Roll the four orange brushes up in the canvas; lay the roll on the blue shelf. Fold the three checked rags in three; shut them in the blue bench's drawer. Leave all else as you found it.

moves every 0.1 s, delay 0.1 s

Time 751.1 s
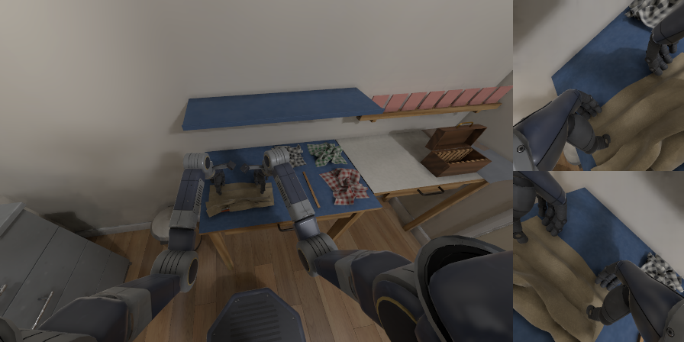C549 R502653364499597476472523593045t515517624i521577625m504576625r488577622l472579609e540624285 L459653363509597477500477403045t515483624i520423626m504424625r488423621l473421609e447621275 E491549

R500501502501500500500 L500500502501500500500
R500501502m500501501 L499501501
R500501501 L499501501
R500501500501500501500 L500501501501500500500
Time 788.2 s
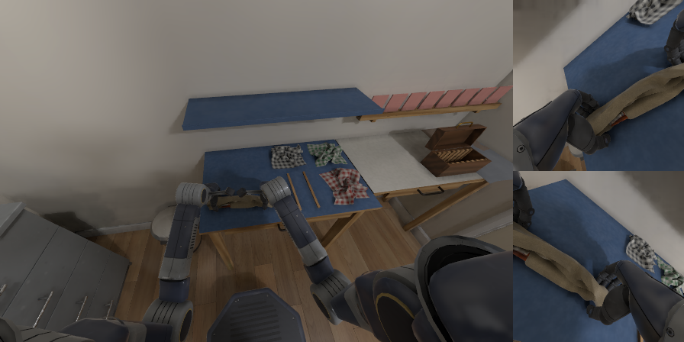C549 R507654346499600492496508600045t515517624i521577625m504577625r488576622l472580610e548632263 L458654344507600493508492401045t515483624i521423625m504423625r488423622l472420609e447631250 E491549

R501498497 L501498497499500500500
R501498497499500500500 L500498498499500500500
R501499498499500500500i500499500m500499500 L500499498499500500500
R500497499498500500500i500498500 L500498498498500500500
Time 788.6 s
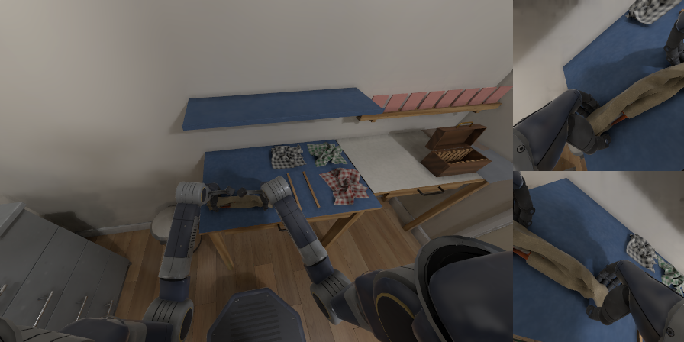C549 R507654345499600490496510599048t515517624i521580625m504579625r488577622l472580610e548632263 L458653343507599491508490401045t515483624i521423625m504422625r488423622l472420609e447631251 E491549

R500496499496500499500 L500496499496500499500
R500495499495500499500 L500494500495500499500
R500495500495500499500 L500495499495500499500
R500495500495500500500 L500495499495500499500
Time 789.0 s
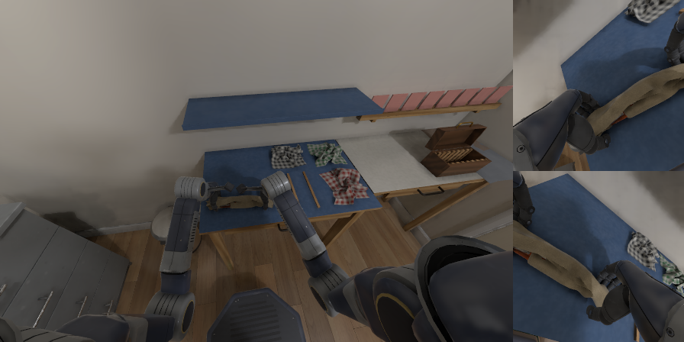C549 R507652345500599484496516599046t515517624i521578625m504578625r488577622l472580610e547631266 L458651343508599485507485401045t515483624i521423625m504422625r488423622l472420609e447631254 E491549

R499495499495500500500 L500494500494500500500
R500494499495500499500 L500494499495500500500
R500495499496499499500 L501495498497500499500
R500495498496500499500 L501496498497500499500
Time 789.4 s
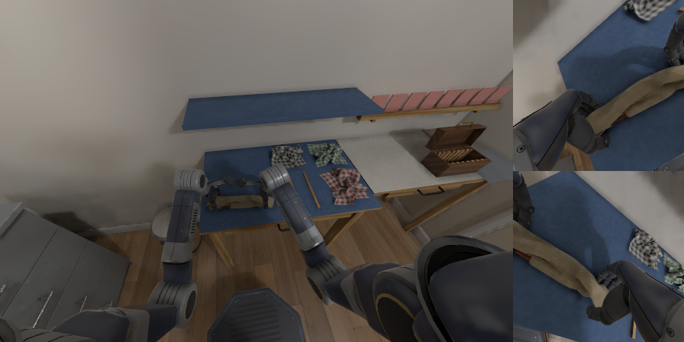C549 R507650345501597477496523597046t515517624i521578625m504578625r488577622l472580610e546630272 L458649342509597478507477403045t515483624i521423625m504422625r488423622l472420609e448629259 E491549

R500494498496500499500 L500496498497500500500
R500494498497500500500 L500495498498500500500
R501495498497500500500 L500495498498500500500
R501496498497500500500 L500495498497500499500
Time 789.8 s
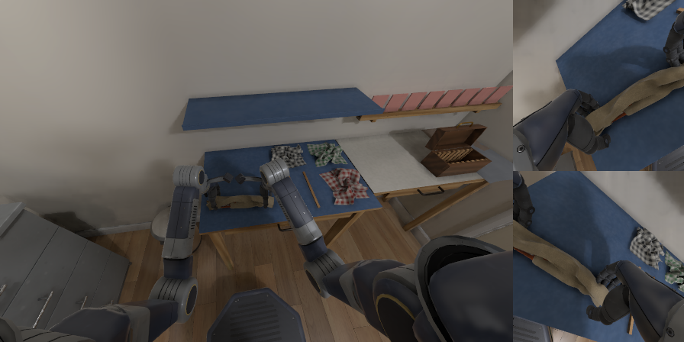C549 R507648344502596471497529596046t515517624i521578625m504578625r488577622l472580610e545628276 L458647341509596473507473404045t515483624i521423625m504422625r488423622l472420609e448628262 E491549

L500496498497500499500
L500497498498500500500
hold
hold
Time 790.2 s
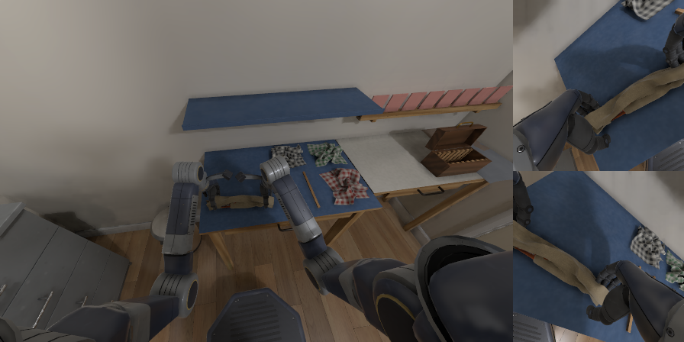C549 R507647344502595469496531595046t515517624i521578625m504578625r488577622l472580610e544628277 L458646341510595470507469405045t515483624i521423625m504422625r488423622l472420609e448627264 E491549

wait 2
L500500500t500496500i500503500m500504500r500504500l501504500
R500499499 L500500501t500495500i500504500m500505500r500505500l501505500
L500500501r500505500l500505500
L500500502t500496500i500503500m500505500r500505500l500505500
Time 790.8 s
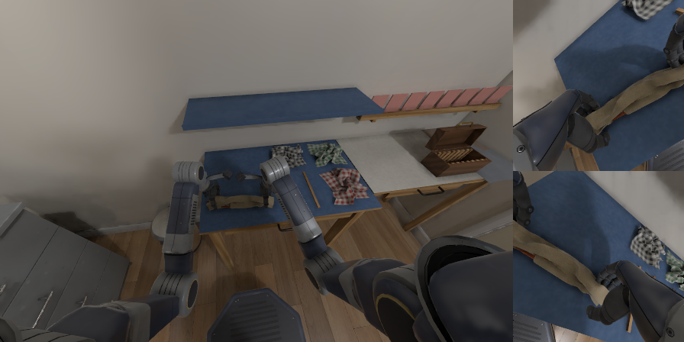C549 R507647344502595469496531595046t515517624i521578625m504578625r488577622l472580610e544628277 L458646341510595470507469405037t515479624i521427625m504427625r488427622l473425609e448627264 E491549

L500500502i500503500m500505500r500505500l500505500
L499500502t500497500i500503500m500505500r500505500l500505500
L499500501t500497500i500503500m500505500r500506500l500505500
L500500501t500497500i500503500m500505500r500506500l500505500
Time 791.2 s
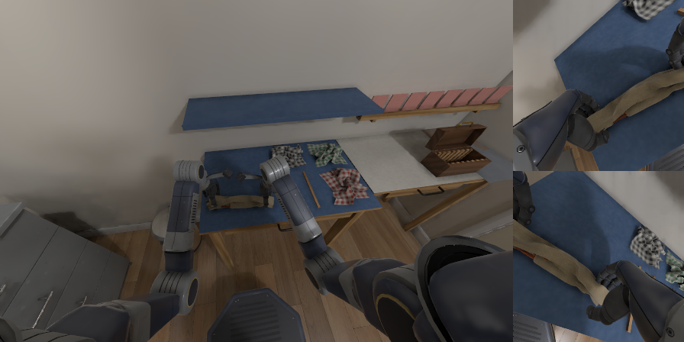C549 R507647344502595469496531595046t515517624i521578625m504578625r488577622l472580610e544628277 L458647343510595470507469405029t515475624i521430625m504433625r488434622l472431609e448627265 E491549

L500500502t500497500i500503500m500505500r500506500l500505500
L500500502t500497500i500503500m500505500r500506500l500505500
L499500501t500496500i500503500m500505500r500506500l500505500
L499500501i500503500m500505500r500506500l500505500
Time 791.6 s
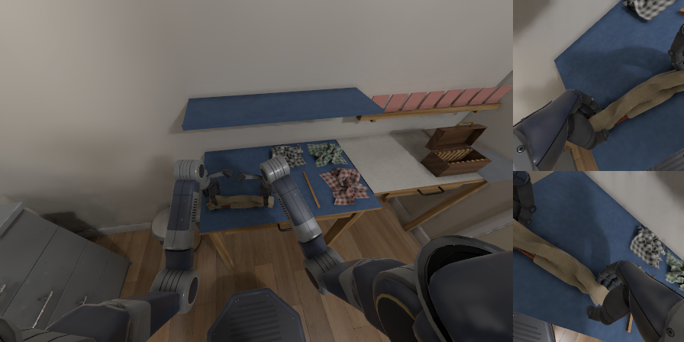C549 R507647344502595469496531595046t515517624i521578625m504578625r488577622l472580610e544628277 L458647344510595470507469405020t516472624i521434625m504439625r488441622l472437609e448626266 E491549

L500500502t499496500i500503500m500505500r500506500l500505500
L500500502t499496500i500503500m500505500r500506500l500505500
L500500502t500496500i500503500m500505500r500506500l500505500
L500500501t500496500i500503500m500505500r500506499l501506500
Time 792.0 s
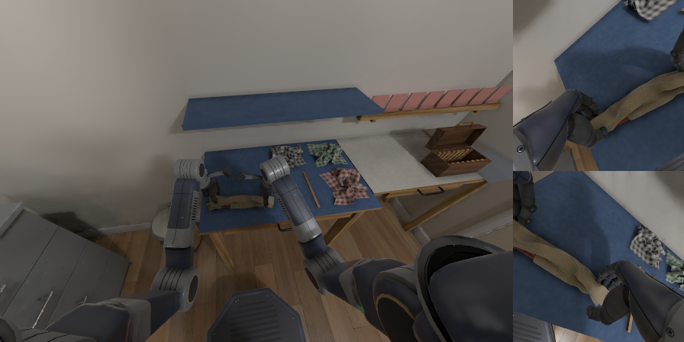C549 R507647344502595469496531595046t515517624i521578625m504578625r488577622l472580610e544628277 L458647345510595470507469405010t515467624i521438625m504446625r487449622l472444609e448626267 E491549

L500500500t500496500i500503500m500505500l501506500
Lt500496500i500503500m500505500l500505500
Lt500495500i500503501m500505500r500501500
Lt500495500i500503500
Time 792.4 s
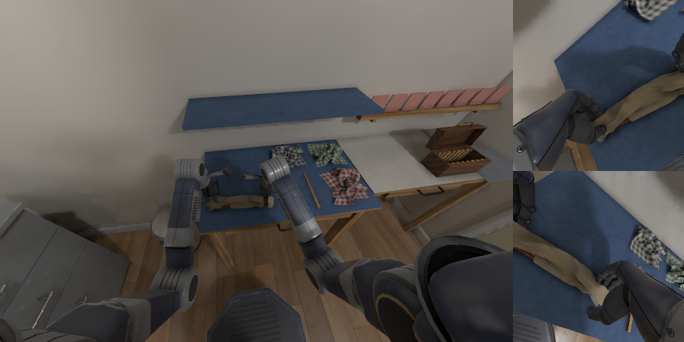C549 R507647344502595469496531595046t515517624i521578625m504578625r488577622l472580610e544628277 L458647345510595470507469405001t515462624i521441625m504452626r487453621l472450609e448626267 E491549

Lt500495500i500505500
Lt500494500i500506500
Lt499494500
Lt499493499i500507499
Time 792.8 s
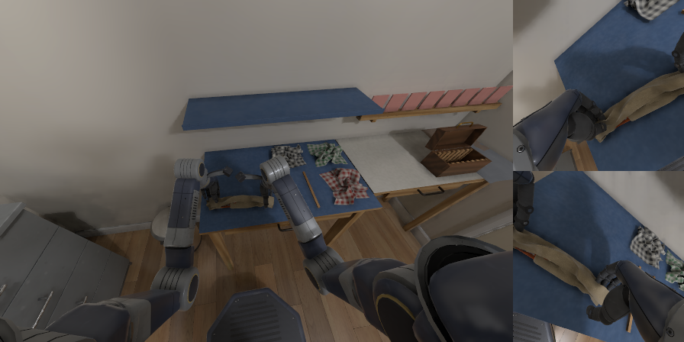C549 R507647344502595469496531595046t515517624i521578625m504578625r488577622l472580610e544628277 L458647345510595470507469405000t516460626i521445626m504451627r487453621l472451609e448626267 E491549

Lt499497498i500508498
Lt500495498i499505499
Lt500489497i499506498m500505498
Lt501482495i499507497m500505497
